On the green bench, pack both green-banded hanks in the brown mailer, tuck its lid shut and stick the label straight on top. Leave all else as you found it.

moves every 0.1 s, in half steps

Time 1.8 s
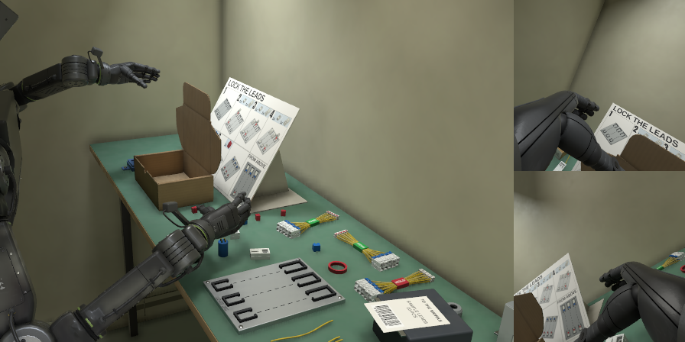C521 R483623514492509599596474510081t513490603i518589604m503590605r489590602l476588586e407655430 L426579622594533488481519404080t513510603i518411604m503411605r489410602l476412586e316600631

R499498497 L499498497
Rm500499500
Ri498500500m500484499r500491501l500498501
Ri496500500m500463488r500464495l502480506
R498500499i496500500m501453468r502446473l505455497
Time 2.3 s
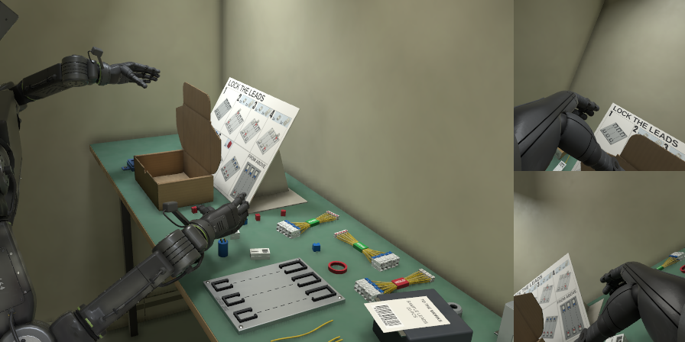C521 R483623514492509599596475510074t513490603i515589604m503563600r489566602l477576590e407655430 L426579622594533488481519404080t513510603i518411604m503411605r489410602l476412586e316599631

Ri497500500m502464463r502456456l506448473
Rm502483472l504466460
Rm501496488
Rm500499494l500500487
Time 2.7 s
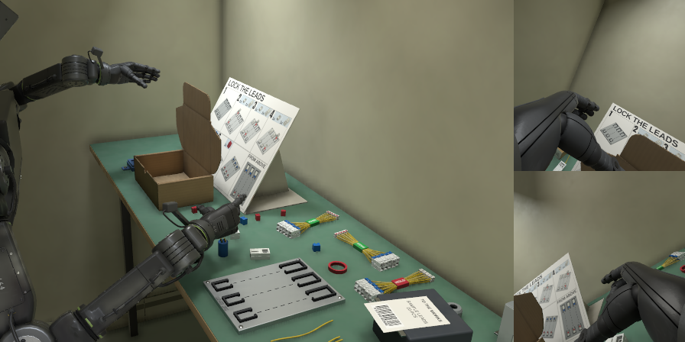C521 R483623514492509599596475510061t513489603i513589604m505537566r491533560l482532553e407655430 L426579622594533488481519404080t513510603i518411604m503411605r489410602l476412586e316599631

Rm500500496r500500498l501500498
Rr500500498l500500498 Lm500501500
Li498500500m500516499r500509501l500502501
Rr500500498l500501498 Li497500500m500537488r500536496l502520506
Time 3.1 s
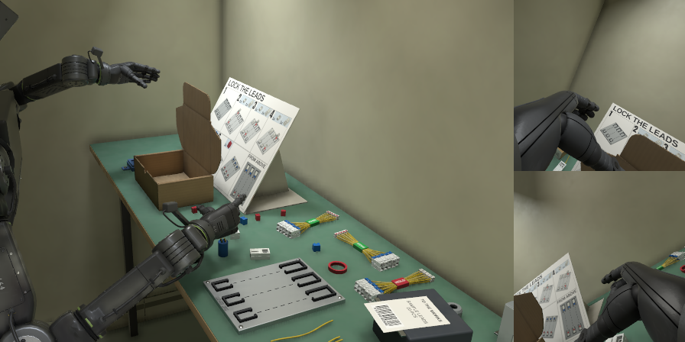C521 R483623514492509599596475510061t513489603i513589604m505537562r491533558l482532551e407655430 L426579622594533488481519404080t513510603i517411604m503420605r489415603l476414587e316599631

Li496500500m501547468r502554473l505545497
Li497500500m502536463r502545457l506552473
Rr500501499 Lm501516472r502521461l504534460
Li499500500m501504488
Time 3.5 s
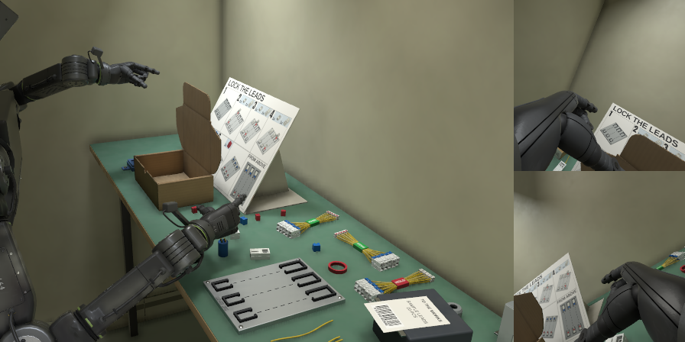C521 R483623514492509599596475510061t513489603i513589604m505537562r491534556l482533550e407655430 L426579622594533488481519404061t513510603i513411604m505463567r491467561l482469558e316599631

Lm500501494l500500487
Lm500501496r500500498l501500498
Lr500500498l500500498
L500500494499504502500m500500499
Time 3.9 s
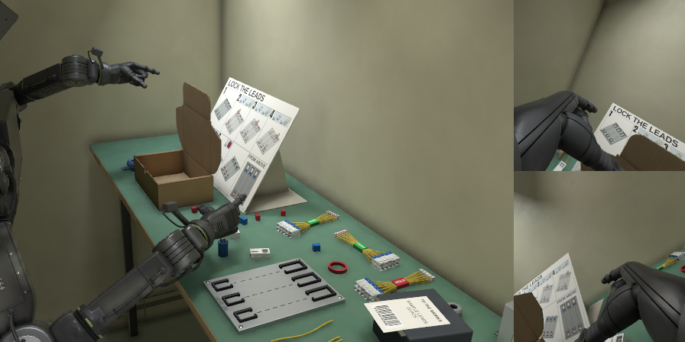C521 R483623514492509599596475510061t513489603i513589604m505537562r491534556l482533550e407655430 L426579622594533488481519404060t513511603i513411604m505464562r491467557l482468551e316599631

L503504484501510504500r500500498l500499498
L507506473502518507500e504508501
L510508459501528509500e508514501
L513504445501538509500e508520503
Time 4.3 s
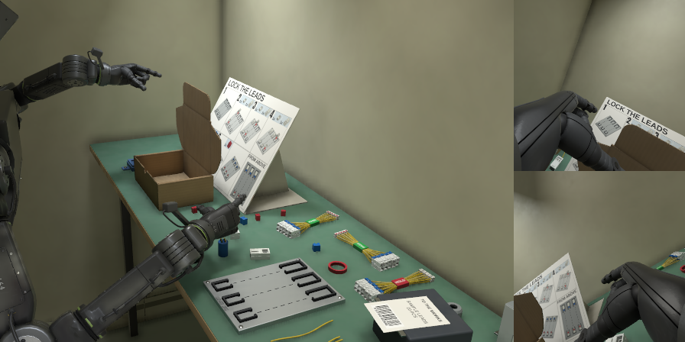C521 R483623514492509599596475510061t513489603i513589604m505537562r491534556l482533550e407655430 L427580618591537479471518406061t513511603i513411604m505463563r491467556l482467550e317600631

L514502429504548508500e516520501
L513494414505558504500e518524502
L510484400507568498500e525526502
L507472390508572490500e530528504
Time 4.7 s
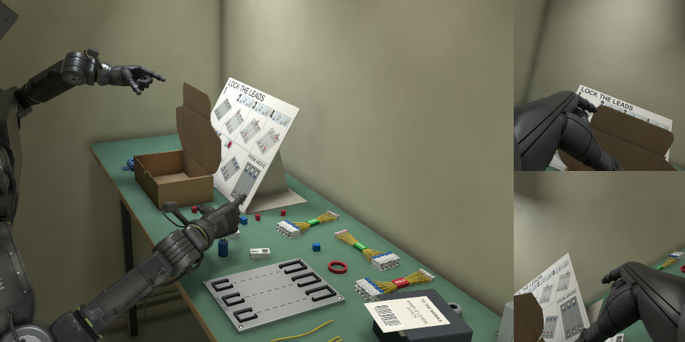C521 R483623514492509599596475510061t513489603i513589604m505537562r491534556l482533550e407655430 L429579604579540454444519420061t513511603i513411604m505463563r491467556l482467550e320603631

L502462386510576482500e539530505
L497456387512574477500e549528504
L496456389516570474500e559530506
L499462394520564473500e572528506
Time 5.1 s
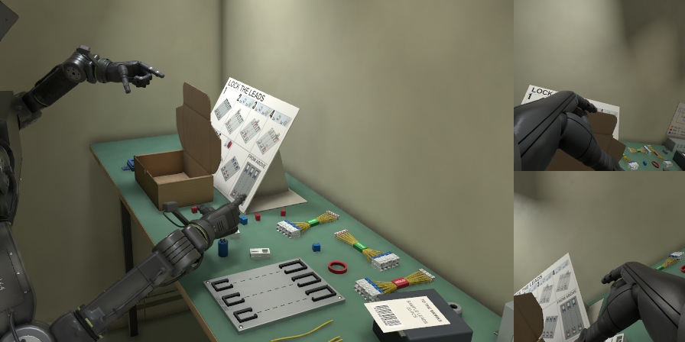C521 R483623514492509599596474510061t513489603i513589604m505537562r491534556l482533550e407655430 L429573586561536430421532448061t513511603i513411604m505463563r491467556l482467550e326607632

L505470396526560473500e582522507
L510478393533556473500e593512507
L512488386541554472500e602500506
L512496379548554472500e609486504
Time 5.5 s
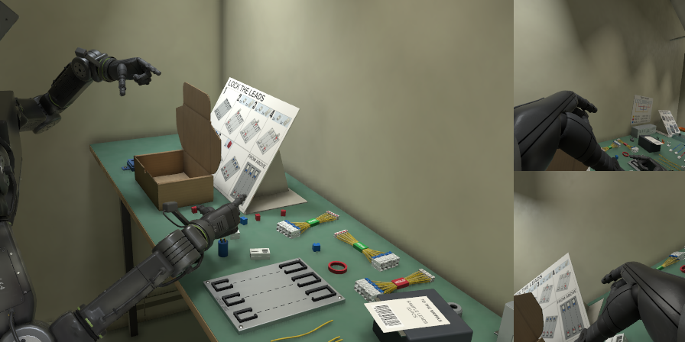C521 R483623514492509599596475510061t513489603i513589604m505537562r491534556l482533550e407655430 L430571569544543421416550480061t513511603i513411604m505463563r491467556l482467550e340610633

L511506372556554473500e614468500
L507516371562552473500e611448496
L504526372569550473500e606432494
L500536379574548475500e601420491
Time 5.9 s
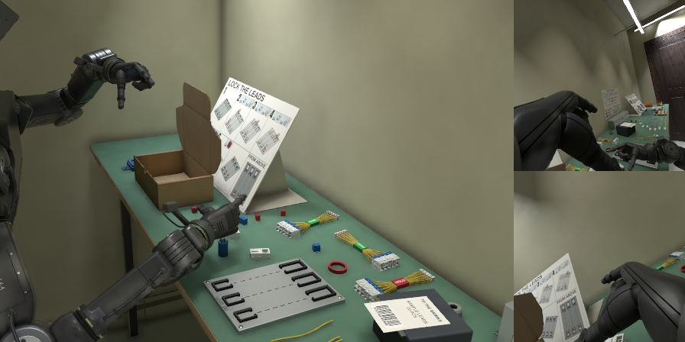C521 R483623514492509599596475510061t513489603i513589604m505537562r491534556l482533550e407655430 L431574550530563428424561521061t513511603i513411604m505463563r491467556l482467550e357604633

L498546391579546474500e592406485
Re502500501 L496552408581544475500e579396481
L496556427580542477500e565390476
L496560446577538478500e549390475
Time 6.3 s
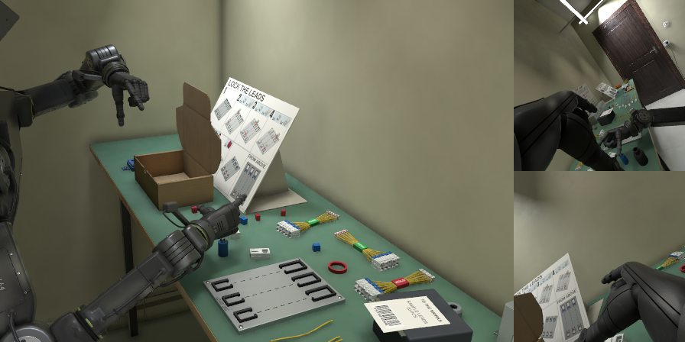C521 R483624514492509599596475510061t513489603i513589604m505537562r491534556l482533550e407655430 L431583536525585453441552562061t513511603i513411604m505463563r491467556l482467550e370589631

R498498499 L498558463575532479500e535388474
L500556481572528481500e525392471
L501550496567524483500e515398469
L504544508560520487500e506410470
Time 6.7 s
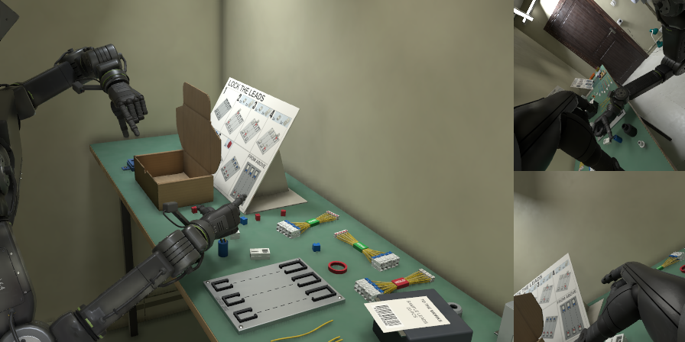C521 R483623514492509599596475510061t513489603i513589604m505537562r491534556l482533550e407655430 L431592534530594484457528586061t513511603i513411604m505463563r491467556l482467550e375572627

L505536517553516489500e502422471
L504528518546512490500e498432474
L504520520537510492500e494446481
L502514518527506495500e495458483
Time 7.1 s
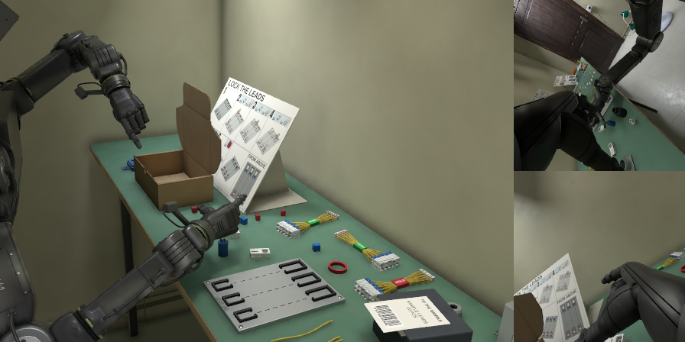C521 R483623514492509599596475510061t513489603i513589604m505537562r491534556l482533550e407655430 L432597538534594504464509593061t513511603i513411604m505463563r491467556l482467550e375561623

L502508513518504498500e496472488
Le498484493
hold
L498500499503500499500
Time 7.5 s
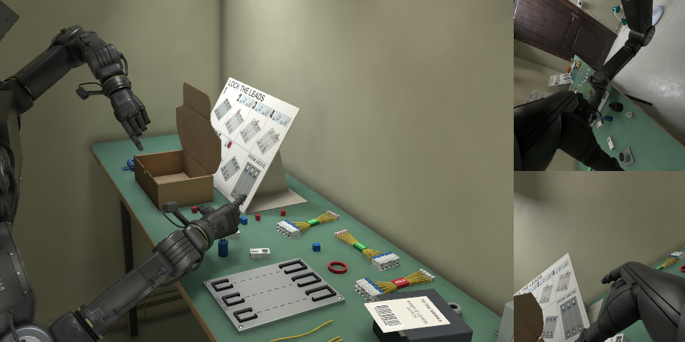C521 R483623514492509599596475510061t513489603i513589604m505537562r491534556l482533550e407655430 L433597539534593509465504594061t513511603i513411604m505463563r491467556l482467550e374557622

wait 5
L496498501
hold
hold
L496498499
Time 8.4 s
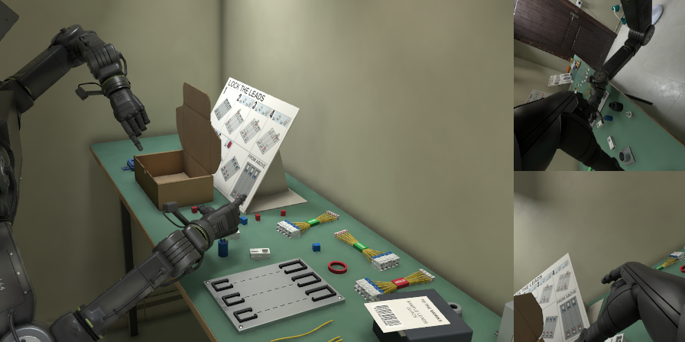C521 R483623514492509599596475510061t513489603i513589604m505537562r491534556l482533550e407655430 L433597539535593510465503594061t513511603i513411604m505463563r491467556l482467550e374557621

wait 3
R497498501
R497496509498496499500
R495492526494492498500
R493486544489484496500
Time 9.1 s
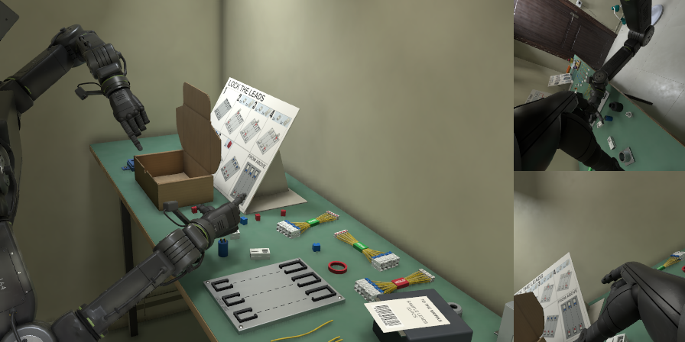C521 R483623515490510599596474512061t513489603i513589604m505537562r491534556l482533550e408655430 L432597539535593510465503594061t513511603i513411604m505463563r491467556l482467550e374557621

R488482566481476493500e564472510
R485480579474470491500e584456508
R482482587464466488500e599440507
R485486586454466486500e609422508
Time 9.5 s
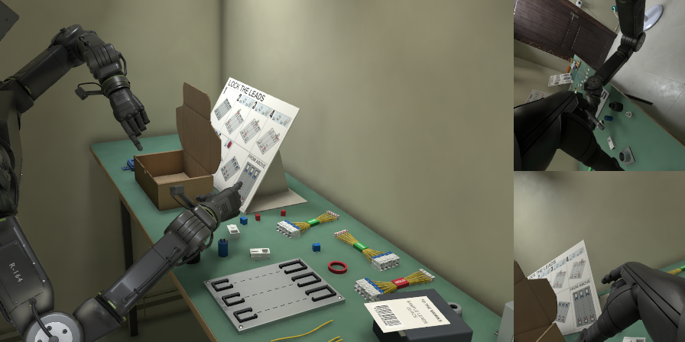C521 R481621526477522595592473529061t513489603i513589604m505537562r491534556l482533550e419649432 L432597539535593510465503594061t513511603i513411604m505463563r491467556l482467550e374557621

R490494577445468483500e614404506
R503502558434474481500e613386503
R520508533427482479500e605370496
R542510500421494479500e594356492
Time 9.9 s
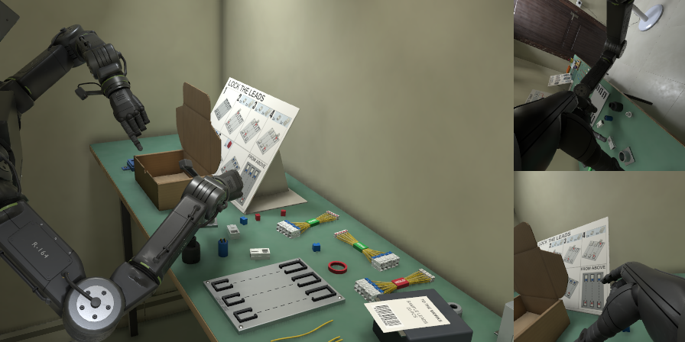C521 R480622537466552578583478551061t513489603i513589604m505537562r491534556l482533550e437634433 L432597539535593510465503594061t513511603i513411604m505463563r491467556l482467550e374557621

R564508463419504478500e577348485
R584502428419518478500e558346478
R599490397422528479500e540348471
R606474372429536479500e522358467
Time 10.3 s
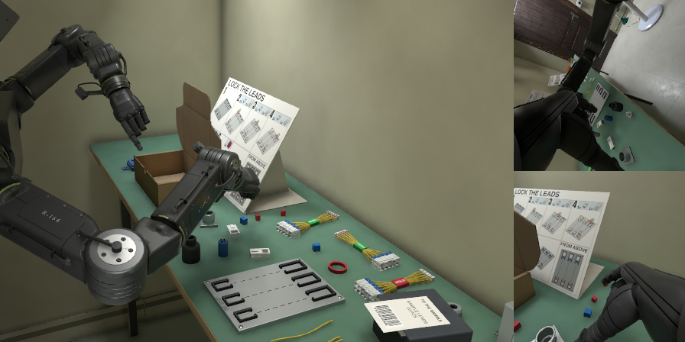C521 R492624529477583550584491553061t513489603i513589604m505537562r491534556l482533550e447610430 L432597539535593510465503594061t513511603i513411604m505463563r491467556l482467550e374557621

R606462355436542482500e509366467
R598452348445546483500e497384465
R584446349452546485500e488402468
R568446360462542489500e486420474
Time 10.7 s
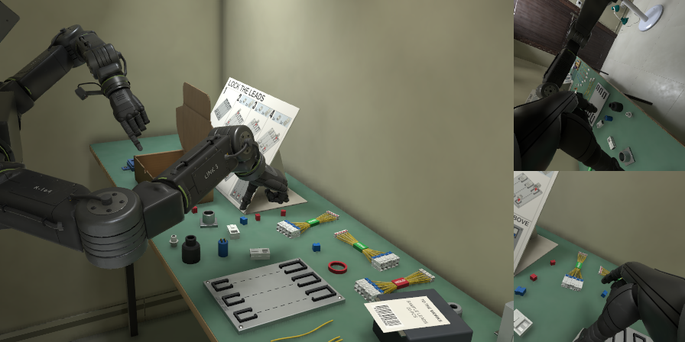C521 R509619505494597525594497534061t513489603i513589604m505537562r491534556l482533550e447591424 L432597539535593510465503594061t513511603i513411604m505463563r491467556l482467550e374557621

R550452380471536492500e483438475
R534462408479528493500e487454483
R521474440487520495500
R509486467
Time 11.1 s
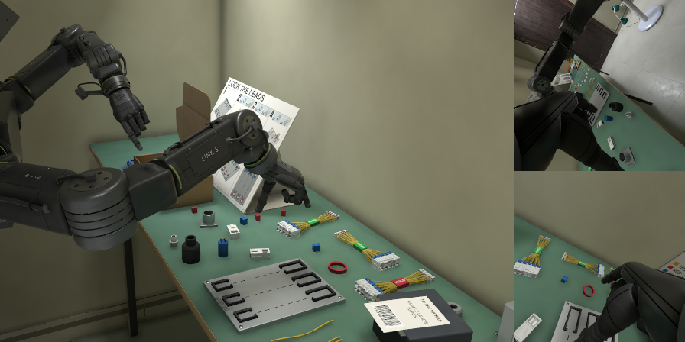C521 R516612488501599513598497518061t513489603i513589604m505537562r491534556l482533550e445583420 L432597539535593510465503594061t513511603i513411604m505463563r491467556l482467550e374557621

hold
hold
hold
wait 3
R495496502
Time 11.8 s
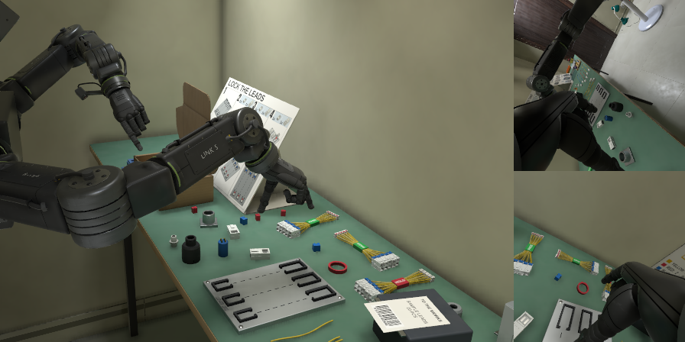C521 R517612486502599511599497516061t513489603i513589604m505537562r491534556l482533550e445582420 L432597539535593510465503594061t513511603i513411604m505463563r491467556l482467550e374557621

hold
hold
hold
hold
L522510499t500495501i500505501
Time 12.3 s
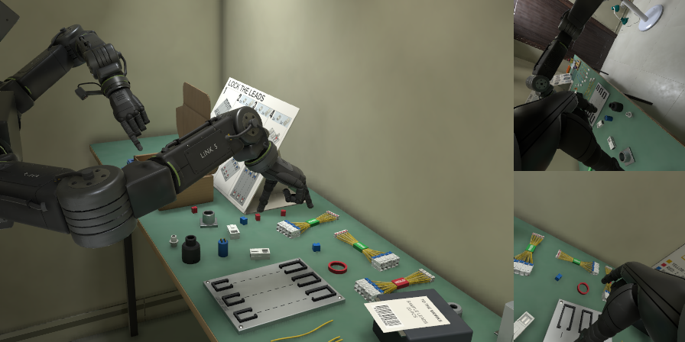C521 R516612487502599511599497516061t513489603i513589604m505537562r491534556l482533550e445582420 L433597539535593510465503594060t513510603i513411604m505463563r491467556l482467550e374557621

L547522497t500489501i500511501
L580538496t500488501i500511501
L601548495t500487500i500512500
L614554495t500488500i500513500
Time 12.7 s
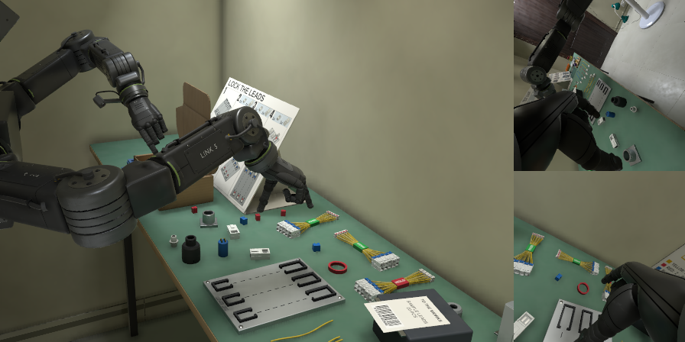C521 R516612487502599511599497516061t513489603i513589604m505537562r491534556l482533550e445582420 L445603538534594510465503594039t513496605i513426605m505463563r491467556l482467550e381560619

L618558495t500488500i500512500e575536462
L621558493t500490500i500509500m500500499r500499499e577540455
L621558493t500499500i500501500m501500500e574542452
L621558493t500501500i500502500e573550449
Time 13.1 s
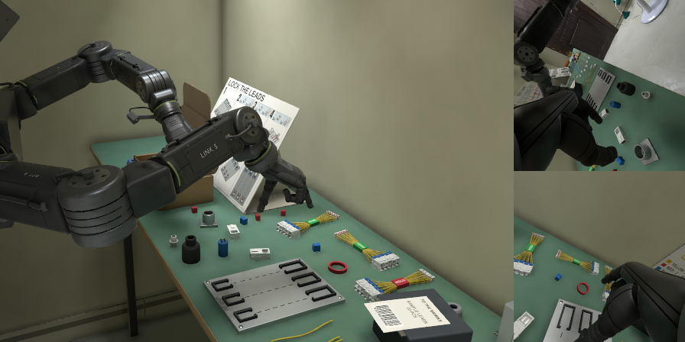C521 R516612487502599511599497516061t513489603i513589604m505537562r491534556l482533550e444582420 L464612537534594510465503594025t513487605i513435605m505463562r491466555l482467550e393566612

L618556495t501488498i501514497m500500499r500500499l500500499e570552444
L603548496t500499500i499500500m499500500r500500501l500501500
L582538497
L551524499i499492501m500500501r500500501l500500501
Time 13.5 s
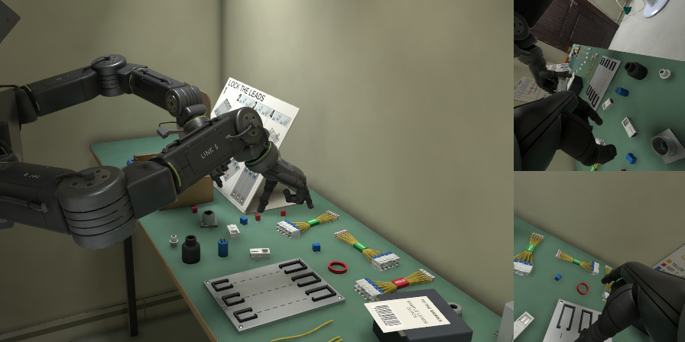C521 R516612486502599511599497516061t513489603i513589604m505537562r491534556l482533550e444582420 L480620536534594510465503594022t513485604i512437605m505463562r492466556l482468550e402573604

Lt500502500
hold
hold
hold
hold
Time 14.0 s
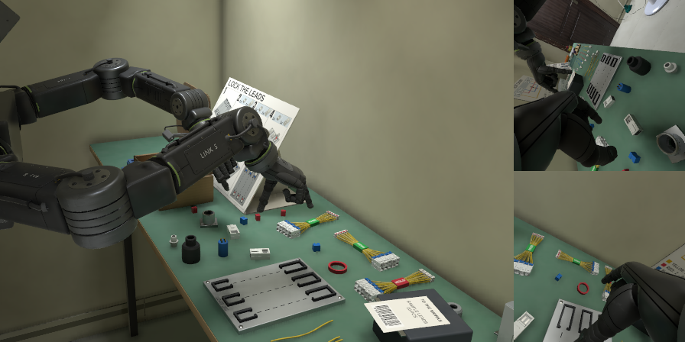C521 R516612486502599511599497516061t513489603i513589604m505537562r491534556l482533550e444582420 L482621536535593510465503594024t513486604i512435605m505463563r492466556l482467550e404575603

B500498502
B502491507
B503480515
B505469523
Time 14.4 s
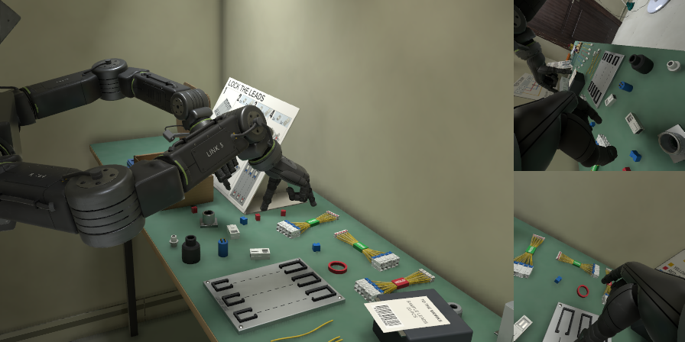C521 R519611488501599511598497519061t513489603i513589604m505537562r491534556l482533550e448582419 L483621536535593510462504593024t513486604i512435605m505463563r492466556l482467550e404575601

B507459530
B510451536
B511444541
B512439546
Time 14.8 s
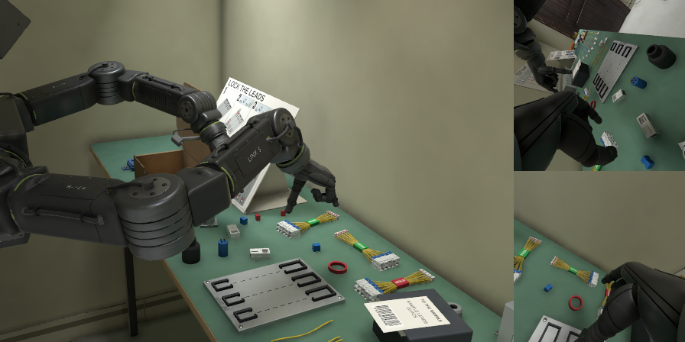C521 R531612488500599511596497529061t513489603i513589604m505537562r491534556l482533550e466582413 L491621533533593514453503588024t513486604i512435605m505463563r492466556l482467550e405575589

B513436548
B513435549
B513435549
B512437548
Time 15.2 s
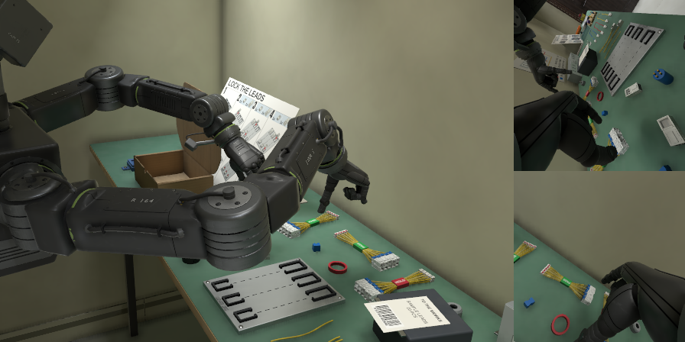C521 R547612491498599511590497542061t513489603i513589604m505537562r491534556l482533550e493582408 L500621530531593519441503580024t513486604i512435605m505463563r492466556l482467550e407575574

B512440544
B510446540
B509454534
B507463528
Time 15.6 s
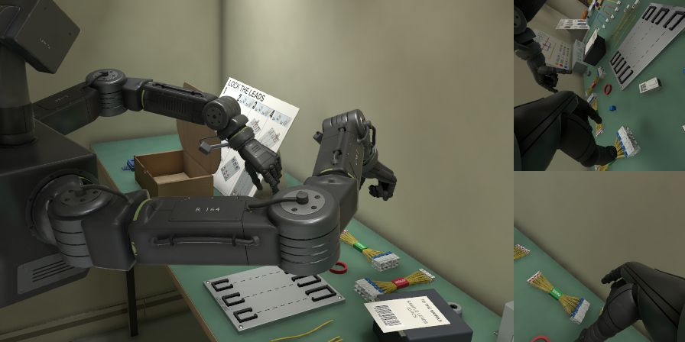C521 R559612495497599511585497552061t513489603i513589604m505537562r491534556l482533550e515582407 L509621528528593522432503574024t513486604i512435605m505463563r492466556l482467550e410575562

B505473520
L496498501 B502484513
hold
hold
